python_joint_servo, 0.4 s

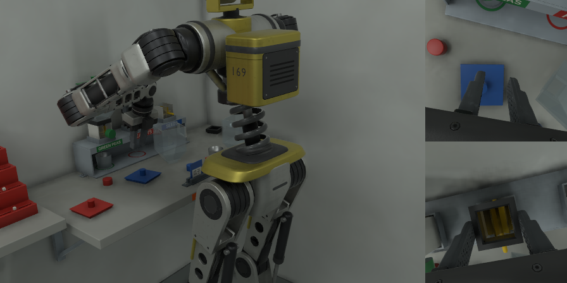R joints 75 12 -81 66 59 -76 50, 595 -37 189, 34 3 -94, 10 -100 0, 57. L joints 57 25 -81 103 44 -88 81, 435 59 113, 29 3 -96, 10 -100 0, 30. Torso joints 461. Base. Camera -812 870 610, 70 -64 -32, -69 -73 -4
right.servo_j([1.315, 0.204, -1.417, 1.153, 1.033, -1.330, 0.869])
right.gripper.move(0.057)
left.servo_j([1.003, 0.430, -1.418, 1.796, 0.760, -1.543, 1.422])
left.gripper.move(0.030)
torso.move(0.461)
base.move(0.000, 0.000, 0.000)

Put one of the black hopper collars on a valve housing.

right.servo_j([1.307, 0.204, -1.419, 1.151, 1.028, -1.322, 0.871])
right.gripper.move(0.074)
